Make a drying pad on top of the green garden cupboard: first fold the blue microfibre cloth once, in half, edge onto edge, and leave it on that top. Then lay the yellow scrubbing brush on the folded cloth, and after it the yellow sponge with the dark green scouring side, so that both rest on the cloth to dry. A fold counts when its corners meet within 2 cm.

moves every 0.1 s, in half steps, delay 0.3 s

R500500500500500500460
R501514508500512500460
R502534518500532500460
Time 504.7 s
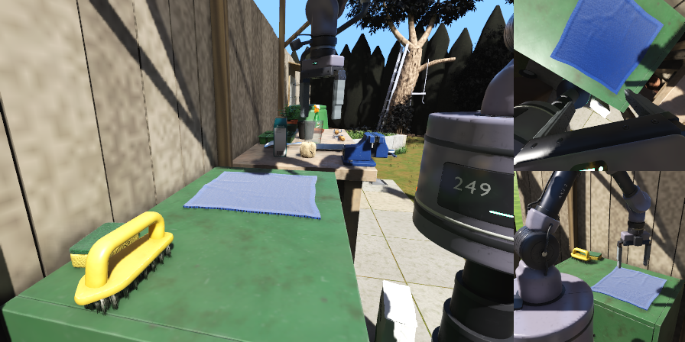C515 R548513435500600500448500585110e597393400

R501548526500546500460
R501550526500554500460
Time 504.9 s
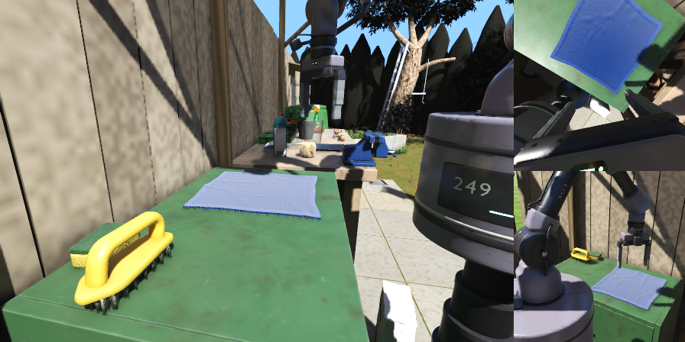C515 R548514436500600500449500586110e597393400

R501548524500556500500
R501546524502556500500
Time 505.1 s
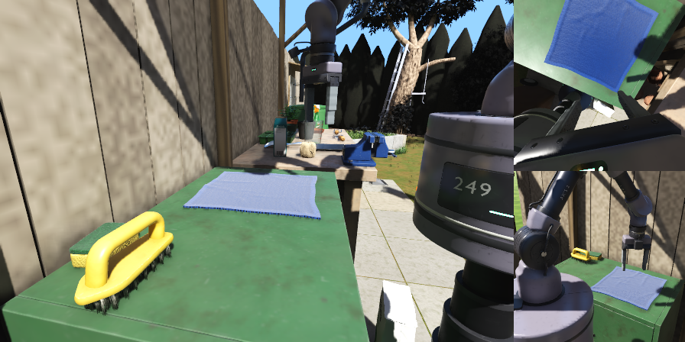C515 R548518438500600500463500593071e595395402

R501544522502554502500
R501542522502554502500
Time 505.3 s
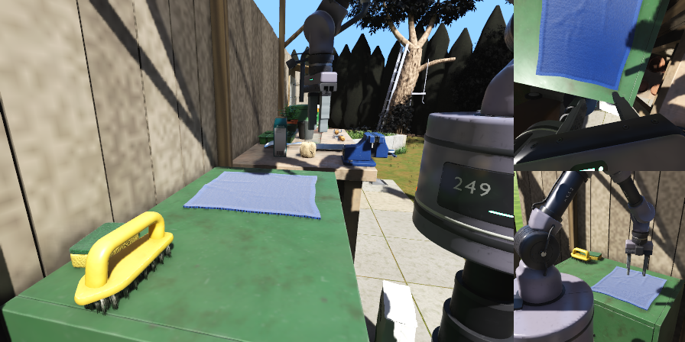C515 R548524441500600499483501599047e593398406

R503542522500556500500
R502544520500556500500
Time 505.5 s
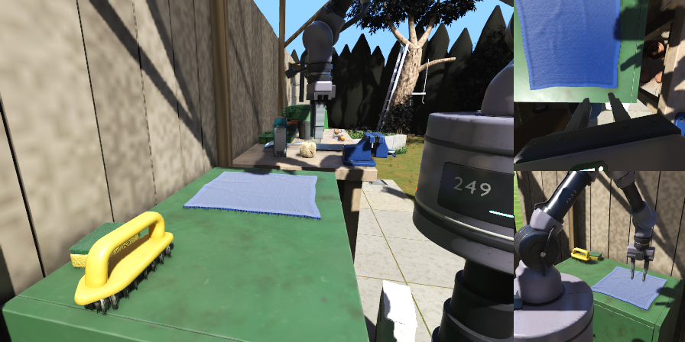C515 R548529444501600500505500600040e590401409

R500544520502556500500
R500546520502556502500
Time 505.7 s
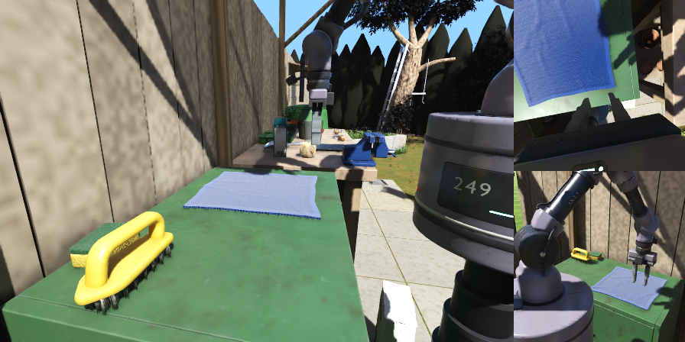C515 R549534446500600500526500597041e588404412

R503550522500554502500
R503554522500554500500
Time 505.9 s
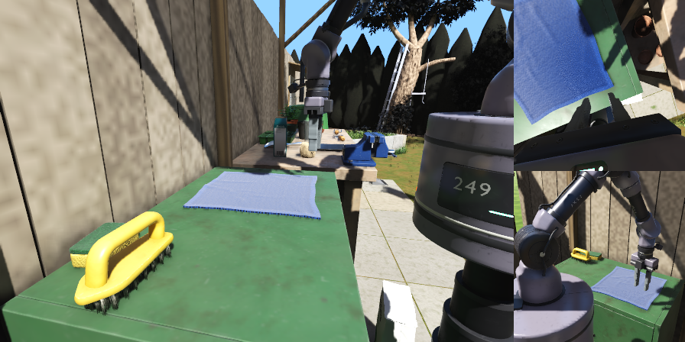C515 R549538448500600499542500591041e586407415

R502552518502544500500
R499546512502528502500
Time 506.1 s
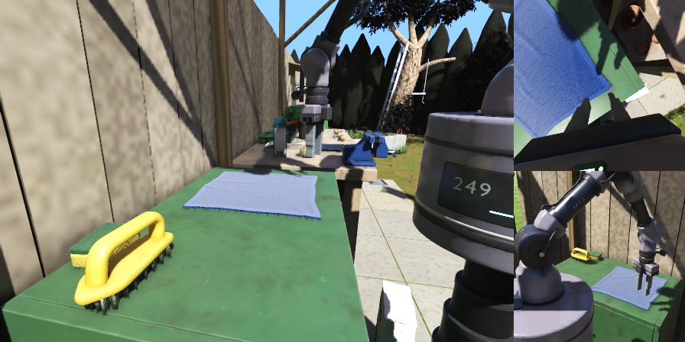C515 R549544451500600500565500576040e584411418

R501530506500514502500
R500512504
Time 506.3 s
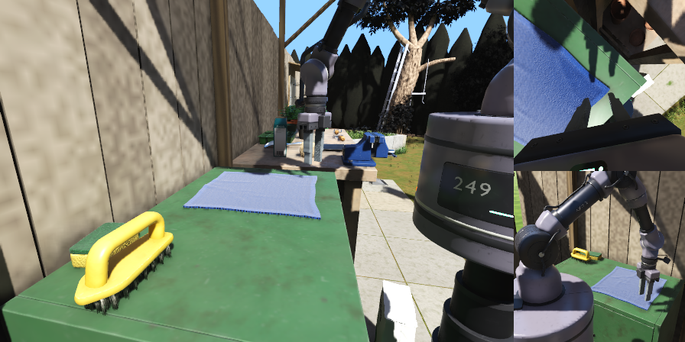C515 R549551453501600499579500562040e582416422

hold
R500500498502500500500
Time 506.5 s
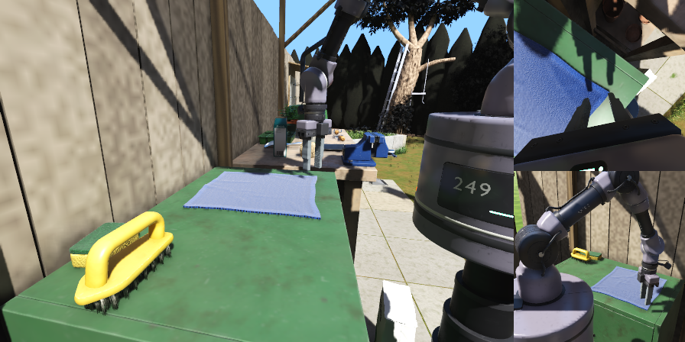C515 R549555454500600500584500555040e581419424

hold
hold
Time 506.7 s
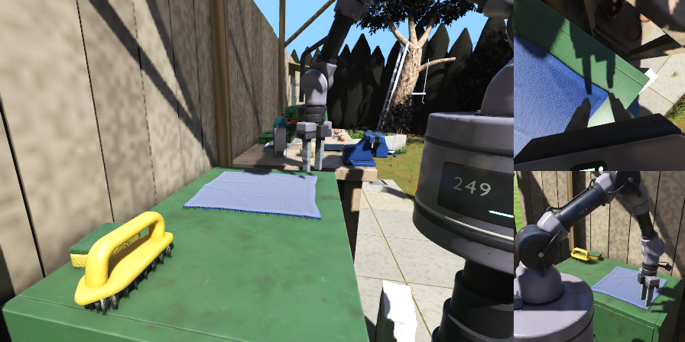C515 R549556454500600499584500554040e580421425

hold
R500502500
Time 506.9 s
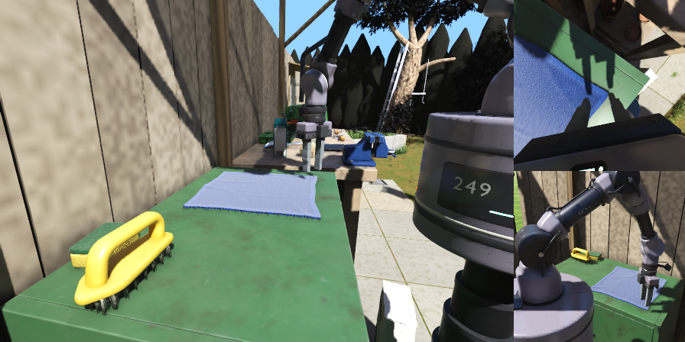C515 R549556454500600500584500554040e580421425

R498506500
R498510500
R498510500
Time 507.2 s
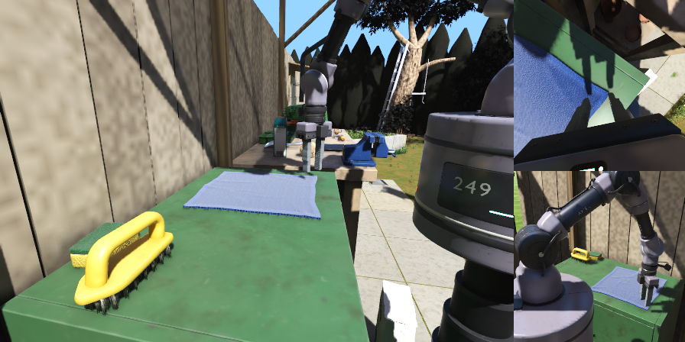C515 R549556454500600500584500554040e580420424

R498510500
R498510500
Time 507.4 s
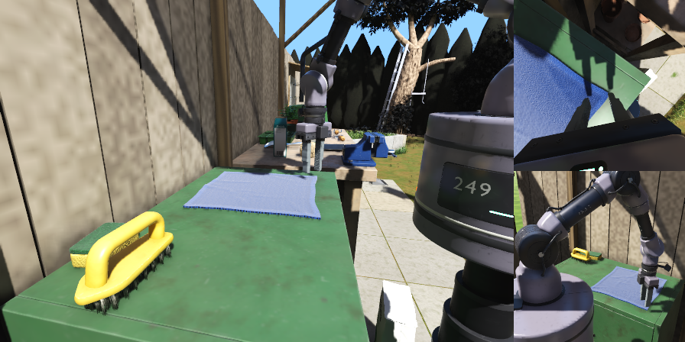C515 R549557454500600500584500554040e580421425

R500510500
R500510500
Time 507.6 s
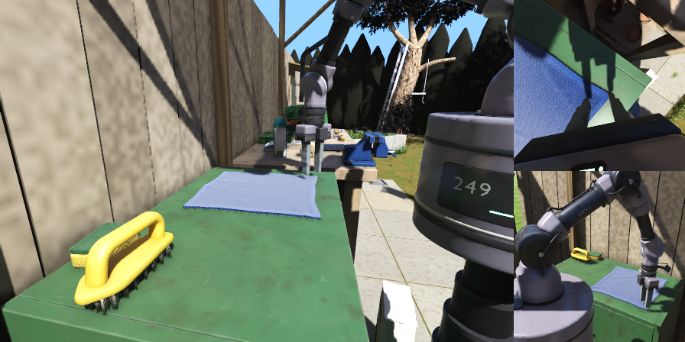C515 R549558454500600500584500554040e579422425

R500510500
R500510498
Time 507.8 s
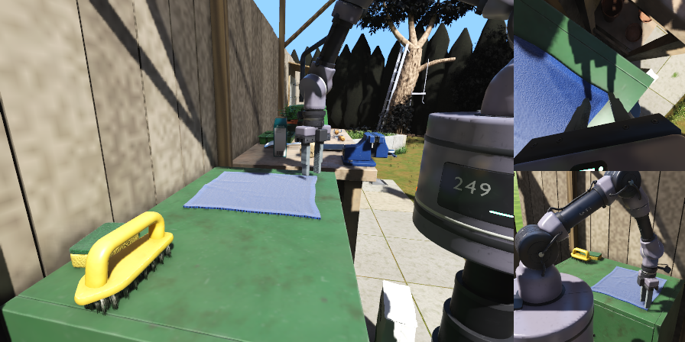C515 R549559454500600500584500554040e579423425

R500510498
R500510500
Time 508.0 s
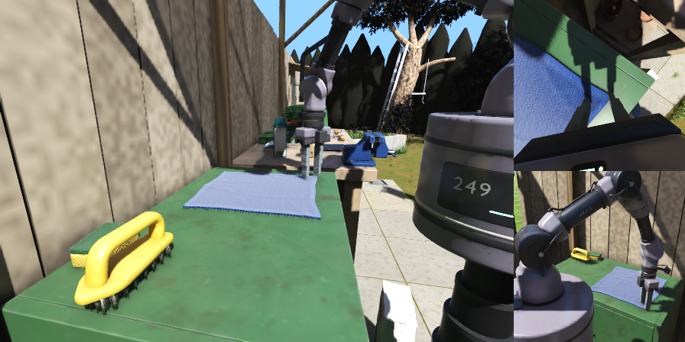C515 R549560454500600500584500554040e578424426

R500510502
R500510500
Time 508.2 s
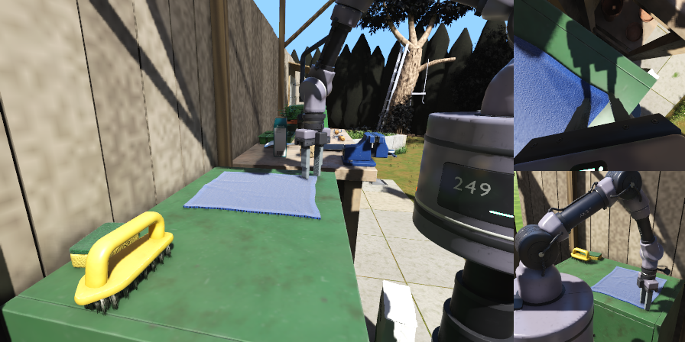C515 R549562454500600500584500554040e578424426

R500500500
hold
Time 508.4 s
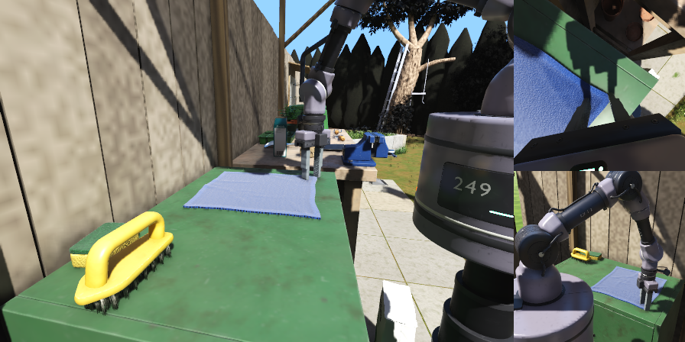C515 R549563454500600500584500554041e578425426

hold
hold
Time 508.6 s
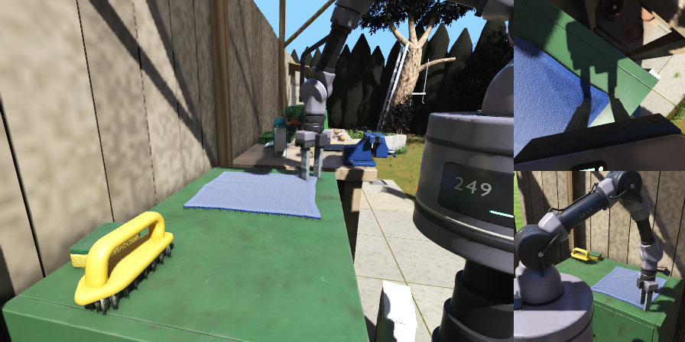C515 R549562454500600500584500554040e578425426

hold
hold
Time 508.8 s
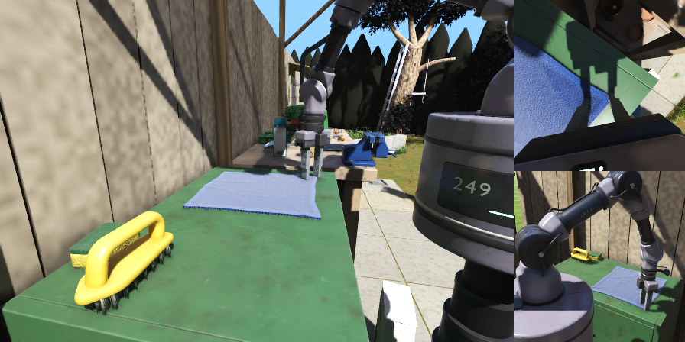C515 R549562454500600500584500554040e578425426

R500504500
R500506500500500500490
R498506500500500500490
R496506498500500500490
R491506495
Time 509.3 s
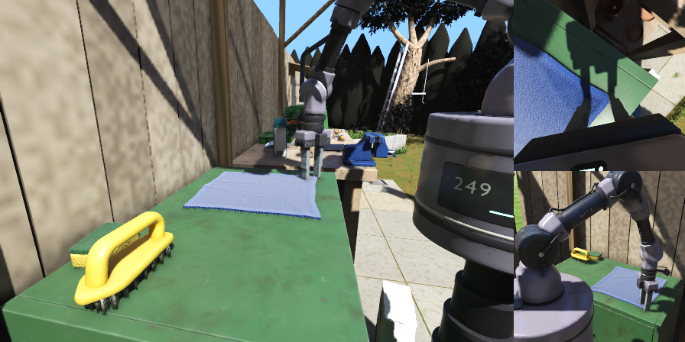C515 R549563454500600500584500554040e578425426

R489506493500500498490
R489506493500500498490
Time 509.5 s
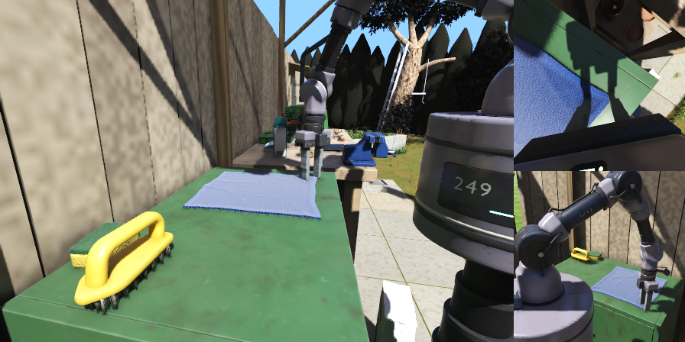C515 R549563454500600500584500554040e578425426

R489506493500500500490
R491506495500500500490
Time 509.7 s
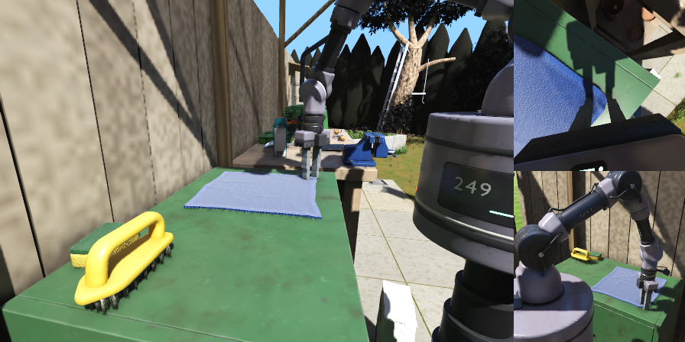C515 R548563453499600500584500554030e577425426

R496506497500500500494
R498506498500500500495
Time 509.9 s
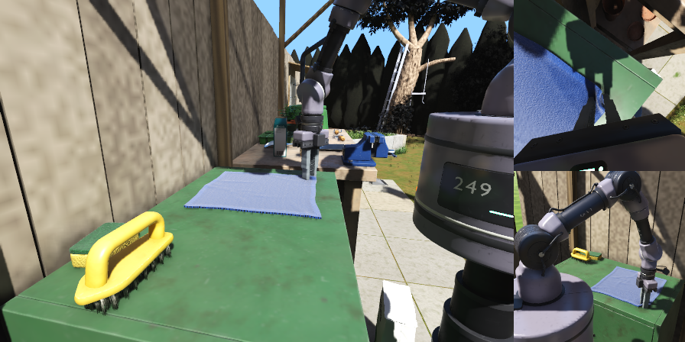C515 R547563453500600500584500554020e576426425

hold
hold
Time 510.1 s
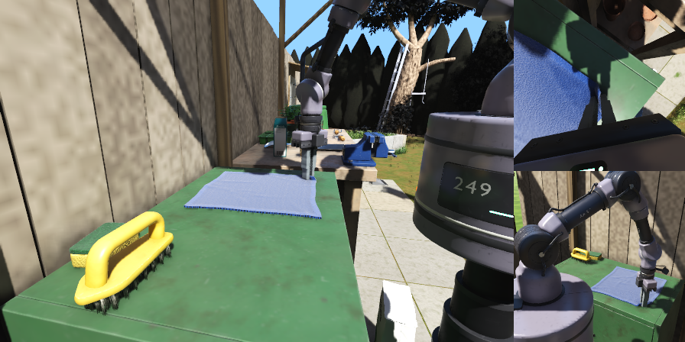C515 R546563452500600500584500554010e576426425

R483492492
R462476485500498500490
R447464478500486500500
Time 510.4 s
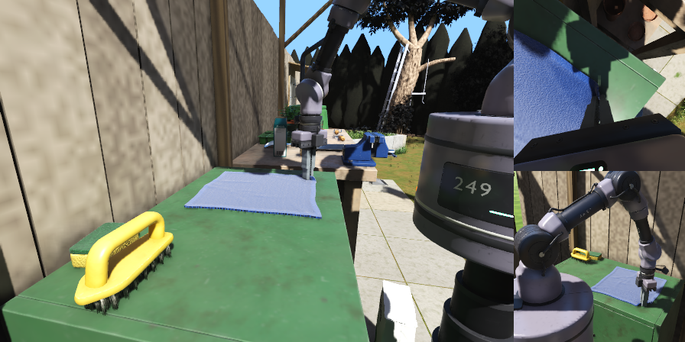C515 R545563452500600500584500554005e576426425

R438456473500474500500
R438456467498468500500
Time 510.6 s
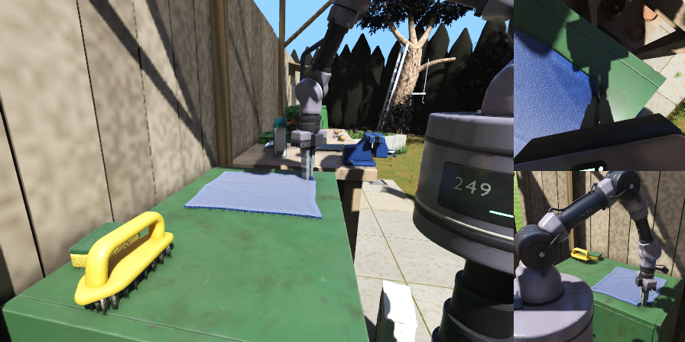C515 R544562452500600500584500554005e575425424

R437460465498466500500
R439468461498464500500
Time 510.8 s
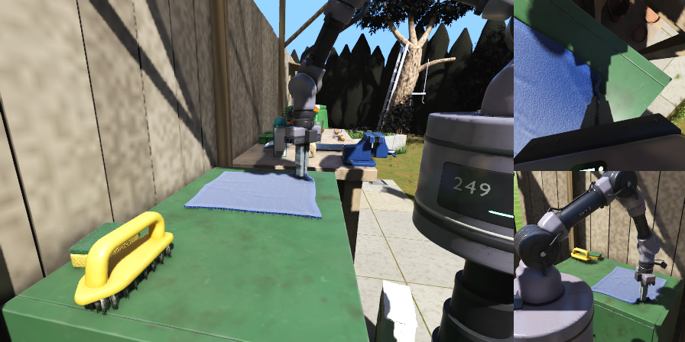C515 R538558449500600501582500558005e574424421

R442474457498464500500
R448478454500464500500
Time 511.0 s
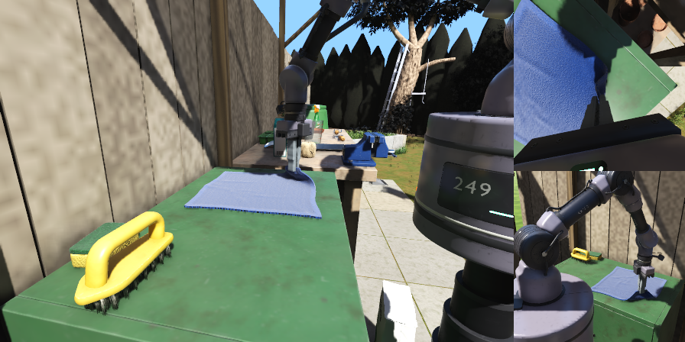C515 R531553446500600500574500567005e572422417

R454482453500464500500
R457484449498464500500
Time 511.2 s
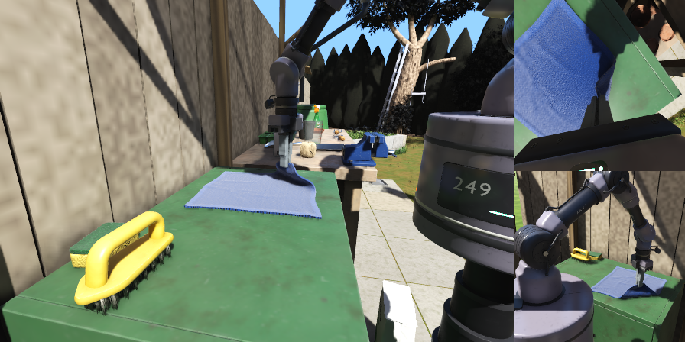C515 R524549441500600500564500577005e570422413

R459486447498464502500
R463488446500464502500
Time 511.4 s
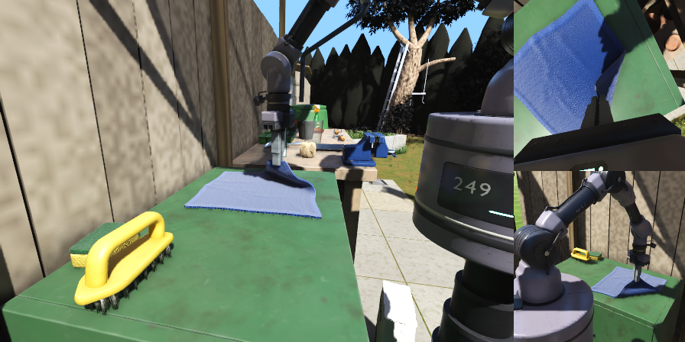C515 R520547437501600500556500583004e568422409

R469488443500464500500
R474490439498464500500
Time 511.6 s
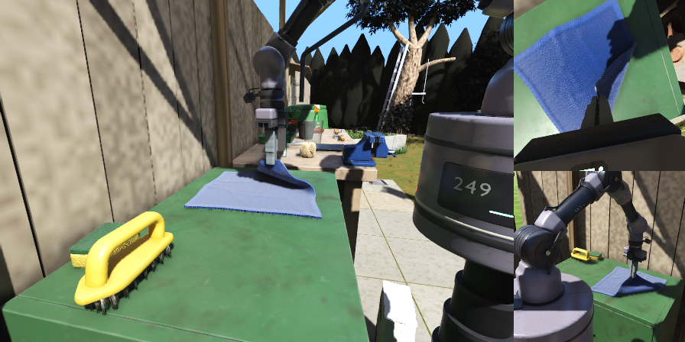C515 R515545432501600500544499590004e566422406

R478494438498464500500
R486496435498462500500
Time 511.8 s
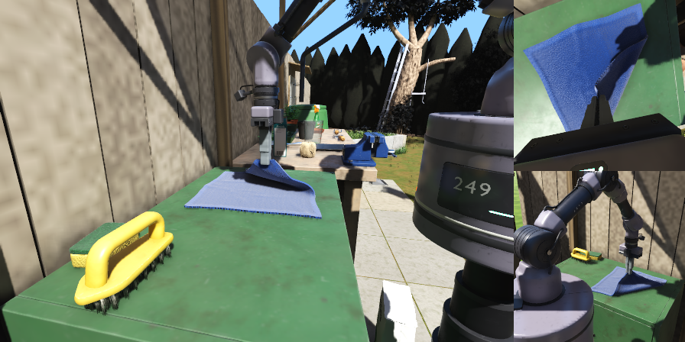C515 R510543424500600501528499596004e565421402

R492496433498464500500
R502496431500464500500
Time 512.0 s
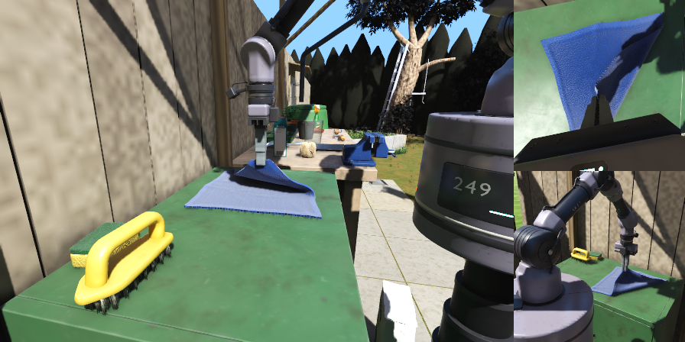C515 R507542417500600500514500599004e563421398

R512498430500464500500
R526500432498464500500
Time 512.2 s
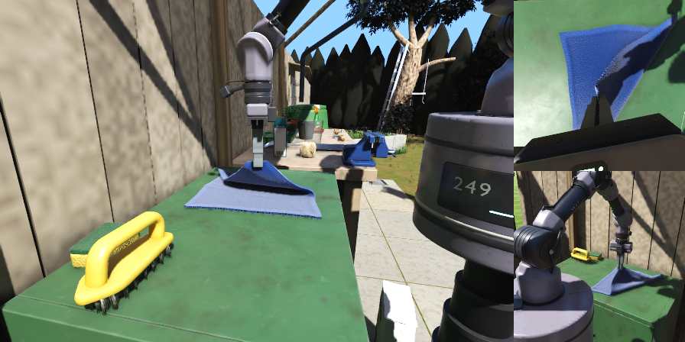C515 R505541410500600500499500600005e563421394

R541502439498464500500
R559504457498466498500
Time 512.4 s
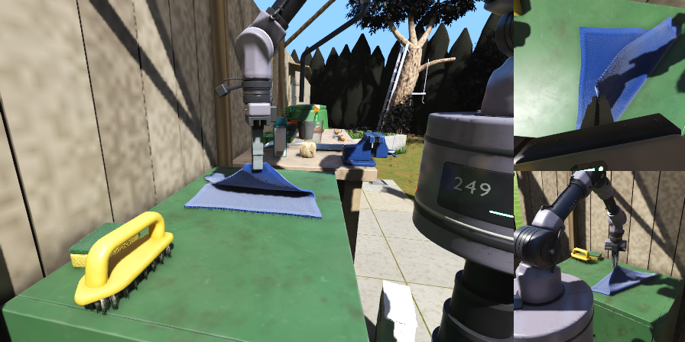C515 R505541402500600500486500599005e563419390

R570504475498468498500
R563504488500474498500
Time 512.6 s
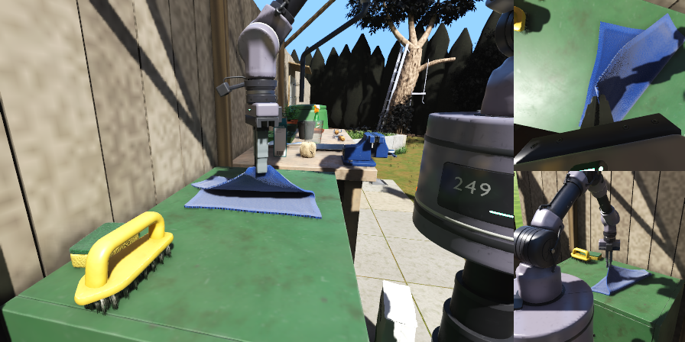C515 R508541395500600500472500596005e564416386

R552502496500482498500
R528502499500490498500
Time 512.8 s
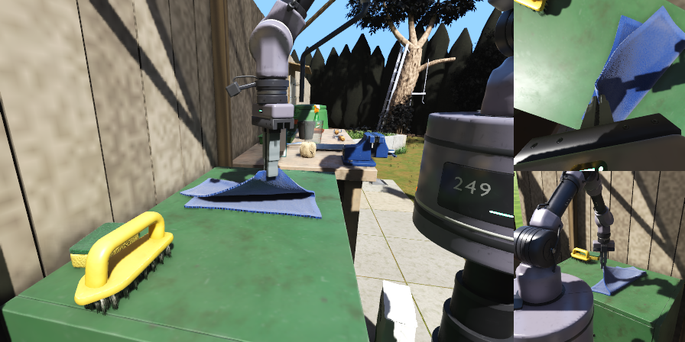C515 R512541390499600500462499593005e566413383

hold
hold
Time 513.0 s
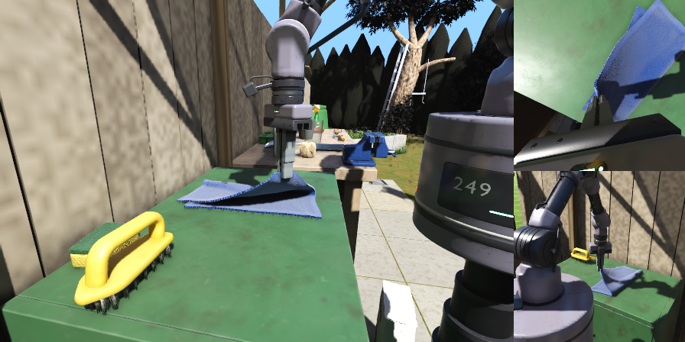C515 R521542388500600500450500587005e569410382

hold
hold
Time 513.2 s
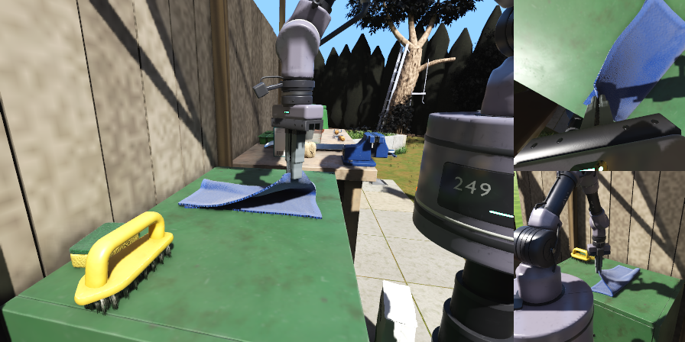C515 R525542388500600500447500585005e570408382

hold
hold
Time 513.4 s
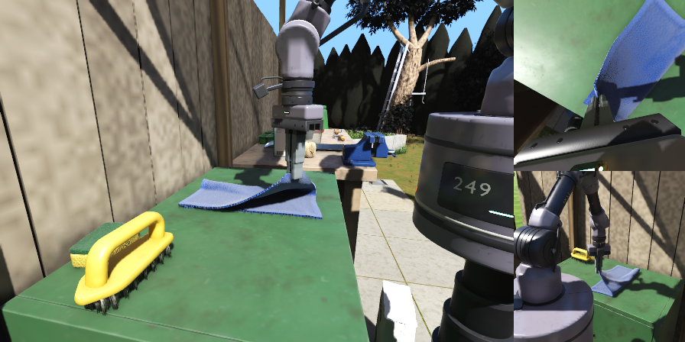C515 R525542388500600500447500585005e570409382

R522506497500498500500
R540514495
R538530497500498500500
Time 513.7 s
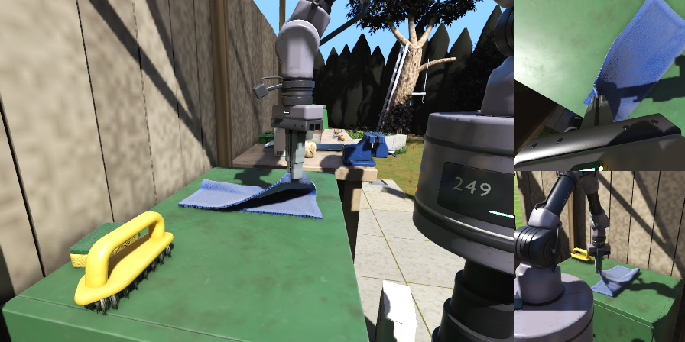C515 R525542388500600500447500585005e570409382

R528546501500498500500
R517556504
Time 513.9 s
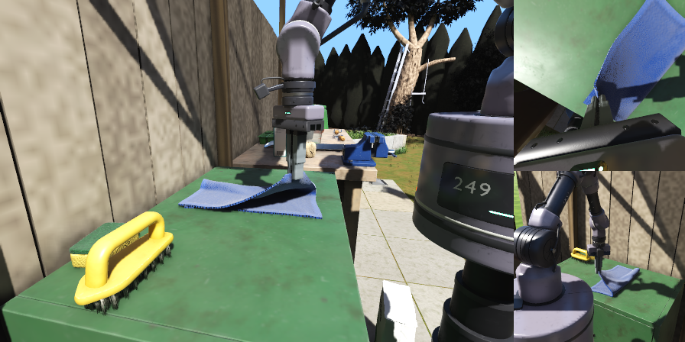C515 R527543388500600500446500584005e571408382

R509558505
R500548504
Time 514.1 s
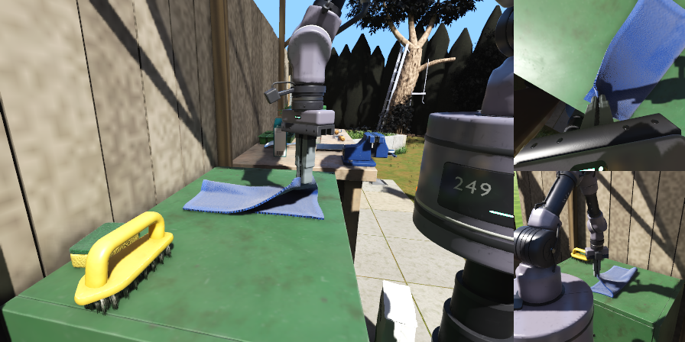C515 R531546387500600500446500584005e570408383

R498534502
R500518500
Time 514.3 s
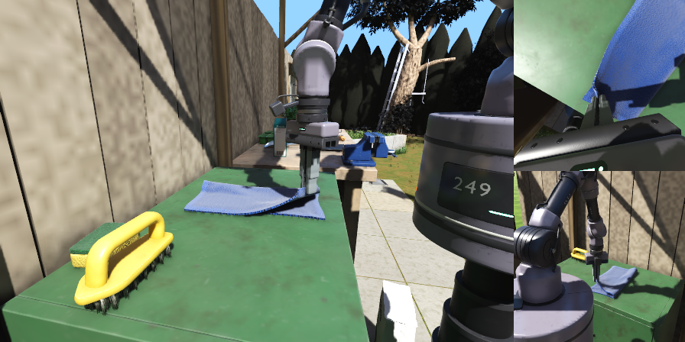C515 R533552388500600500446500584005e567412383

hold
hold
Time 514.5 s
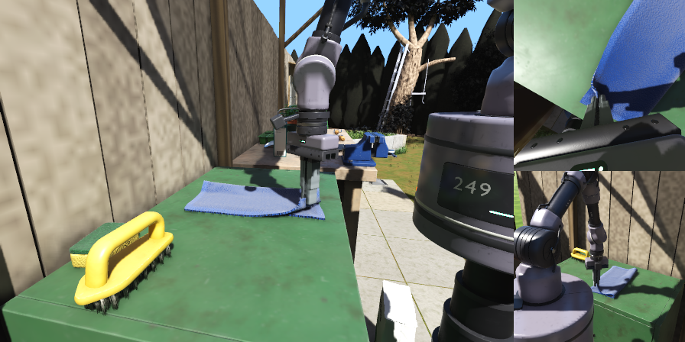C515 R534557388501600500446500584005e564416384

R500500500
R500500500500498500536
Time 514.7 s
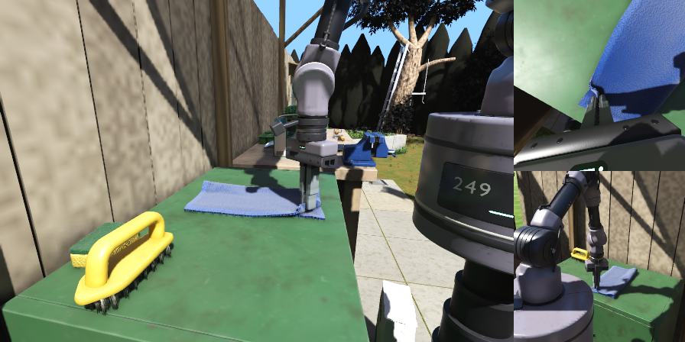C515 R533560388500600500446500584005e563418384

hold
hold
